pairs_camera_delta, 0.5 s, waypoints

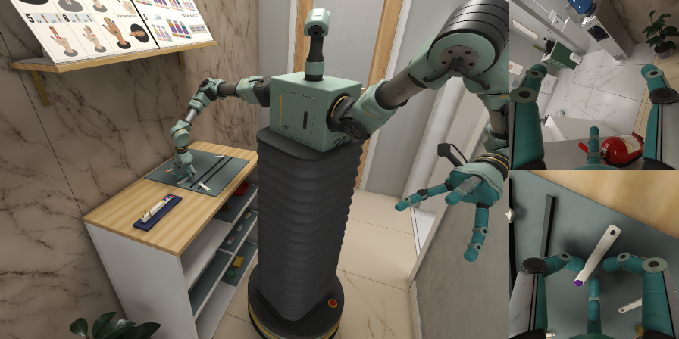R -355 38 1354, 1 86 51, -85 -26 46, 31, tips 0 -23 132, 20 11 132, -20 12 133. L 354 96 499, -78 60 -19, -37 -19 91, 142, tips 0 82 147, 71 -41 147, -71 -41 147. Base. Camera 732, -1 -86 -51

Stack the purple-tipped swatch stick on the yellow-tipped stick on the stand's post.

R: position x=+0 y=+6 z=+4 rotation rx=+0.0 ry=+0.1 rz=+0.0 grip=-5 thumb thumb_x=+0 thumb_y=+5 thumb_z=+0 index index_x=-4 index_y=-2 index_z=+0 middle middle_x=+4 middle_y=-3 middle_z=+0 | L: position x=+0 y=+0 z=+0 rotation rx=+0.0 ry=+0.0 rz=+0.0 | base forward=+0 left=+0 turn_left=+0.0
